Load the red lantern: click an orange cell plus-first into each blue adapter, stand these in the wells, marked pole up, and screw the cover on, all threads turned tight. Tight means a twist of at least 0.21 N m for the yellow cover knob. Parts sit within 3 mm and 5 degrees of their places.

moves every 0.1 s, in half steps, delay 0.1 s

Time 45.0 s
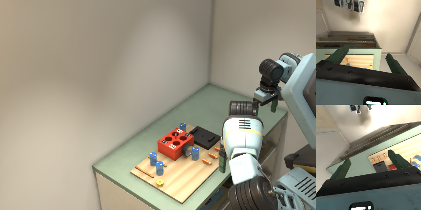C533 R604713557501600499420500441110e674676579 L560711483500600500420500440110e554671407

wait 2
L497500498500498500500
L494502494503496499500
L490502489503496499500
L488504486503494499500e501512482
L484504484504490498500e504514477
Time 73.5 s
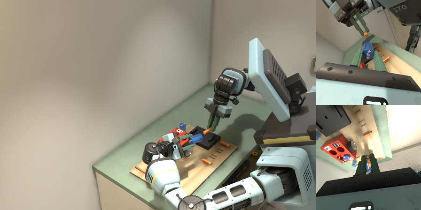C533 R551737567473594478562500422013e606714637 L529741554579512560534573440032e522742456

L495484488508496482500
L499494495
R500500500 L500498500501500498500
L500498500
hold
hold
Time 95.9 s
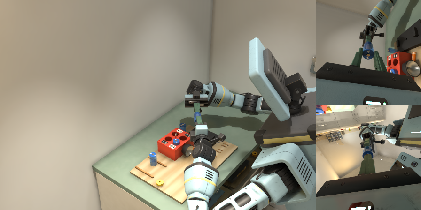C533 R538729587497502400600500497000e613751638 L537728572499500600500600500032e529750444

hold
R500500500
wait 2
R500502504502502497500
R499504509503508490500
R503506511507518483500 L496500502498498496500
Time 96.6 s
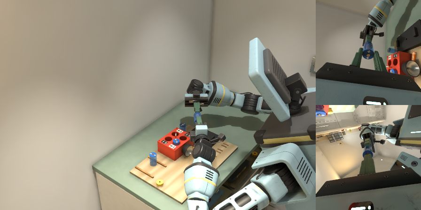C533 R538729588496503400600498496000e613751639 L537728572499500600500600500032e529750444

R506510513511526474500e548500545 L491502507493492491500
R510512515515534467500e560492556 L486506512488484486500
R511516516518540462500e564484557 L480510518481478477500
R515518514517542459500e563474554 L474512524473470470500
R516518512516542461500e559460549 L470514527469464466500
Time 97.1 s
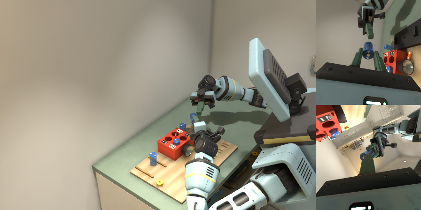C533 R540732592470520407589472465000e626750650 L533730575487513598515598489032e528753450

R517522510517540459500 L470516527469462463500
R519520507517540459500 L470516527469462463500
R522522506517542459500 L471516525466464463500
R522522506517542459500 L474514524466464463500e481454595
R524522507518542457500 L475516522466462463500
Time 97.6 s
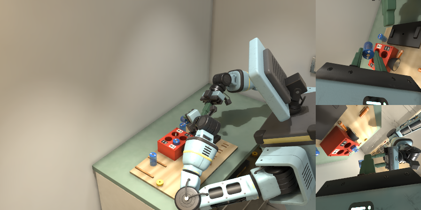C533 R545738594451547426558454433000e639736661 L526734582468546583550583474032e521749475

R525520505518542457500 L475516522468462465500
R526520504518542457500 L478516522468464465500
R526520504517542459500 L481516521468464465500
R528520503517542459500 L481516521468464465500e506438569
R528520503518542457500e471442478 L481516521468464465500e505416554
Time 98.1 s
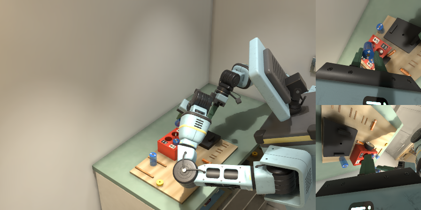C533 R553744595454579459502455411000e639719662 L519739589468582547586546477032e520737499

R530520501518542457500e464442474 L482514519469462466500e512414551
R532518501517542459500 L483516520469462466500e521422552
R534518502517542459500 L482520522469464466500e530436564
R534516502517542459500 L483520520473468468500e534452564
R533516499516538461500 L487518518480474474500e533466554
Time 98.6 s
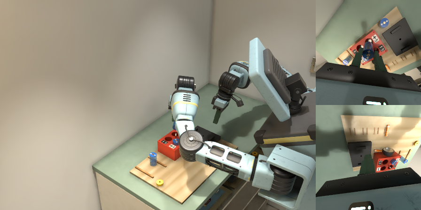C533 R562749596479597488452479415000e630705655 L514745595489599510599511500032e525717515

R532514498515532467500 L487512513487482483500e529482545
R526510499511522478500 L493508508493490491500e517494531
R517506499505512487500 L498504503497496498500
R509504501502506492500
L500498500
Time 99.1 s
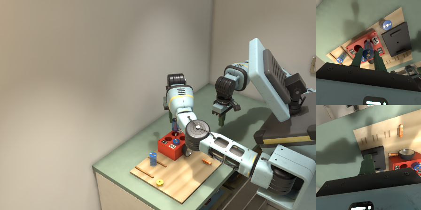C533 R568752595499600500433500426000e623700649 L512747597500600500599500512032e531712526

hold
hold
hold
L500510500498500499500
L498520499497500498500
L498528499497500498500
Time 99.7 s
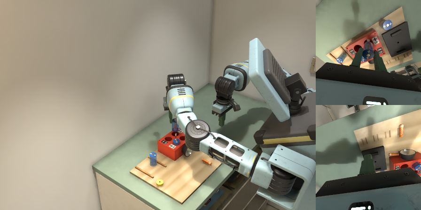C533 R568752595501600501432501427000e623700649 L512749597500600499599500512032e531712526

L499532497498500496500
L501532498
L500528500498500499500
L500532500
L500536500
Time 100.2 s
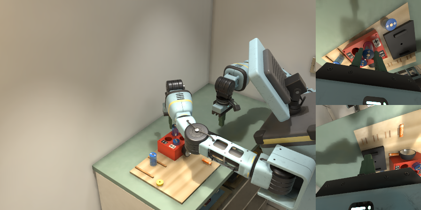C533 R568752595501600500432501427000e623700649 L512757597502600497599498512032e531716526

L500536500
L499532502
L500522500
L500512500500500500511
L500506500
